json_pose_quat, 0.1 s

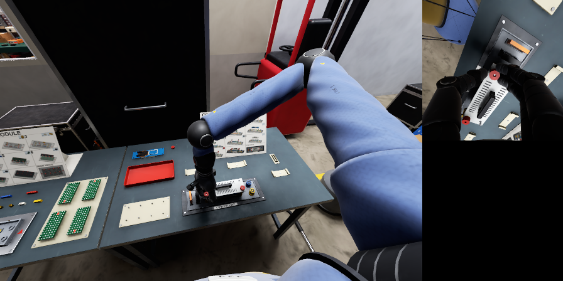R 491 -69 101, 0 0 -100, 91 41 0, 18, tips 0 -22 176, 15 15 176, -15 22 177. Base. Head -12 43. Camera 138 -21 779, 71 -14 -68, -20 -98 0
{"arm": {"position": [0.491, -0.069, 0.101], "rotation": [0.000, -0.542, -0.840, 0.000], "gripper": 0.018, "thumb": [0.000, -0.022, 0.176], "index": [0.015, 0.015, 0.176], "middle": [-0.015, 0.022, 0.177]}, "base": [0.000, 0.000, 0.000], "head": [-0.202, 0.749]}

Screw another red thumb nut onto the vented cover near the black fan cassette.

{"arm": {"position": [0.492, -0.069, 0.101], "rotation": [0.000, -0.541, -0.841, 0.001], "gripper": 0.022, "thumb": [0.000, -0.022, 0.175], "index": [0.015, 0.016, 0.176], "middle": [-0.015, 0.028, 0.178]}, "head": [-0.204, 0.750]}
